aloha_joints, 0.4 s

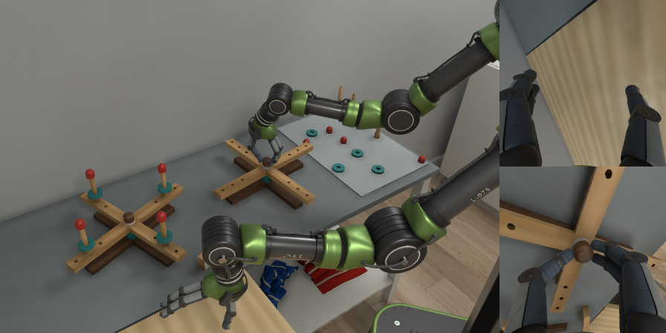R joints -5 32 64 -7 -66 -167, 691 -177 103, -15 2 -99, -98 13 15, 24, tips 0 -21 145, 12 20 146, -12 20 146. L joints 23 34 69 0 -110 0, 673 472 151, 49 20 -85, -78 -33 -53, 126, tips 0 75 145, 12 -74 147, -12 -74 147. Torso joints 673. Base. Camera 398 1017 1033, 22 -76 -62, -96 -29 1
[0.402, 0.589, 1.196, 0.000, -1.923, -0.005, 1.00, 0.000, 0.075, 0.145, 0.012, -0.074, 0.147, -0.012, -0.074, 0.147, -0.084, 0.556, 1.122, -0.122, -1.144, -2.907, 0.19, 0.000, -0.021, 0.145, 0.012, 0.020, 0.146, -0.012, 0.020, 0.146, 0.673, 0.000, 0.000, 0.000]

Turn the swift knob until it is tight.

[0.402, 0.590, 1.192, 0.000, -1.921, -0.005, 1.00, 0.000, 0.075, 0.145, 0.012, -0.074, 0.147, -0.012, -0.074, 0.147, -0.110, 0.604, 1.022, -0.421, -1.291, -2.215, 0.04, 0.000, 0.011, 0.128, 0.012, -0.006, 0.135, -0.012, -0.006, 0.135, 0.673, 0.000, 0.000, 0.000]
